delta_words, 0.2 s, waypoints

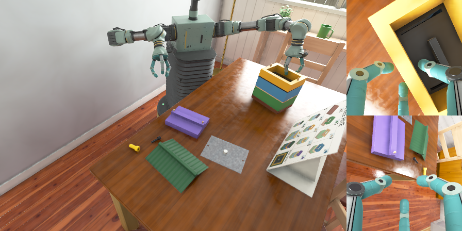R -48 605 1001, 12 64 -76, -78 -42 -47, 50, tips 0 -33 146, 28 17 146, -28 17 146. L 707 612 1069, 3 96 -27, -84 -12 -54, 46, tips 0 36 147, 23 -16 146, -24 -16 145. Base. Camera 807, 2 68 74, 100 -3 0

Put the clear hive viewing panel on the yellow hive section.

R right 0 tipaway 0 open 1t500499500i501500501m499500501 L left 2 up 28 away 3 open 5t500498499i506499500m495499501 B500500500
